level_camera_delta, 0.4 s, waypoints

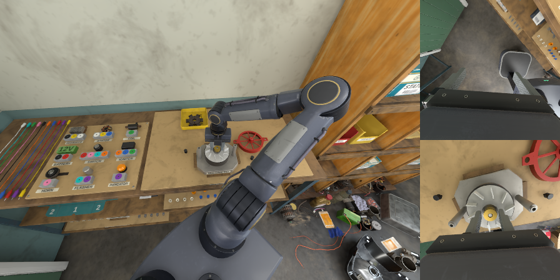R 35 613 431, 0 100 0, 100 0 -5, 39. L -564 413 -114, 0 100 0, 73 0 68, 110. Base. Head -43 52. Camera 739, 0 79 61, 100 0 0

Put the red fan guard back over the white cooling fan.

R531459518500498500500 L500500500 B500500500
